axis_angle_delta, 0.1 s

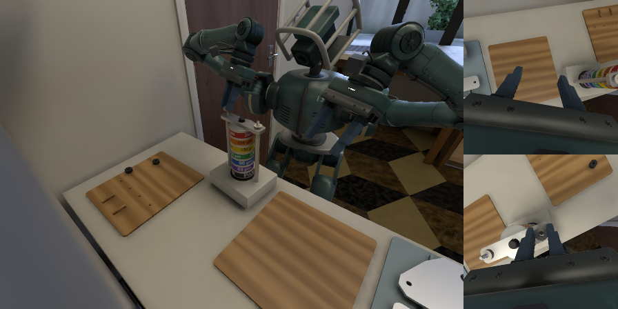R 375 -178 299, 38 -19 -91, -46 -89 0, 22. L 492 128 321, 47 -34 -81, -59 -81 0, 63. Base. Camera 914 168 573, -69 -43 -59, -50 86 -4

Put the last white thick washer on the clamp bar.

right position: 0.0 0.0 -0.2; gripper: 1.7
left position: 0.0 0.0 0.0
